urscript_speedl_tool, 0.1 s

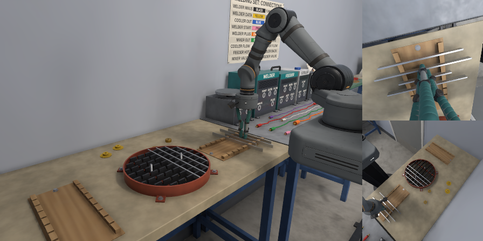R 296 412 1082, 0 100 0, 95 0 -32, 11. Base. Camera 440, 0 30 95, 100 1 0

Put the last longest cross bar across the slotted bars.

speedl(in_tool([0.000, -0.001, -0.106, 0.00, 0.00, 0.00]), a=5)
rq_move(255)
set_base([0.000, 0.000, 0.00])
